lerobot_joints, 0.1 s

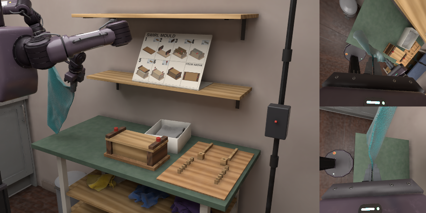R joints 106 40 -105 124 -53 -2 -103, 425 -12 1197, 20 41 -89, 96 7 25, 3. L joints 144 53 -122 112 -71 39 -4, 456 186 1352, 8 -31 -95, 40 -86 32, 3. Torso joints 940. Base. Camera -702 -1145 1588, 84 46 -30, 48 -88 0
{"right_j1.pos": 106.0, "right_j2.pos": 40.1, "right_j3.pos": -105.4, "right_j4.pos": 123.9, "right_j5.pos": -53.3, "right_j6.pos": -2.2, "right_j7.pos": -103.4, "right_grip.pos": 2, "left_j1.pos": 143.6, "left_j2.pos": 53.3, "left_j3.pos": -122.0, "left_j4.pos": 111.9, "left_j5.pos": -70.7, "left_j6.pos": 38.8, "left_j7.pos": -3.8, "left_grip.pos": 2, "t1.pos": 939.9, "forward.pos": 0.0, "left.pos": 0.0, "turn_left.pos": 0.0}

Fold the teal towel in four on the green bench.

{"right_j1.pos": 108.1, "right_j2.pos": 40.2, "right_j3.pos": -104.6, "right_j4.pos": 124.2, "right_j5.pos": -56.9, "right_j6.pos": 0.7, "right_j7.pos": -101.3, "right_grip.pos": 0, "left_j1.pos": 142.4, "left_j2.pos": 57.1, "left_j3.pos": -120.9, "left_j4.pos": 113.9, "left_j5.pos": -70.1, "left_j6.pos": 38.2, "left_j7.pos": 3.2, "left_grip.pos": 0, "t1.pos": 939.9, "forward.pos": 0.0, "left.pos": 0.0, "turn_left.pos": 0.0}
